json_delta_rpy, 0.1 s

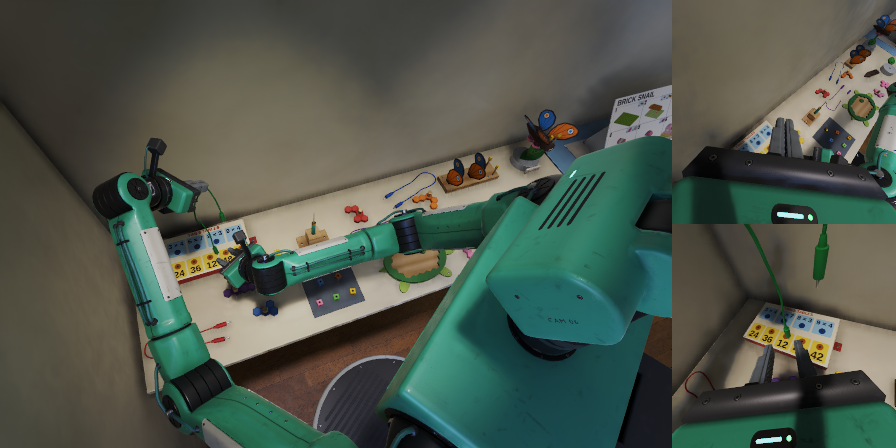R 652 18 156, 81 -3 -59, -4 -100 0, 30. L 710 -13 383, 7 -74 -67, -100 -10 1, 1. Base. Camera 181 268 1108, 27 -46 -85, -80 -60 6

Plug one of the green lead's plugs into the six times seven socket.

{"right": {"position": {"x": 11.5, "y": -1.6, "z": -7.7}, "rotation": {"roll": -0.3, "pitch": 0.9, "yaw": 0.0}}, "left": {"grip": 0.00}}
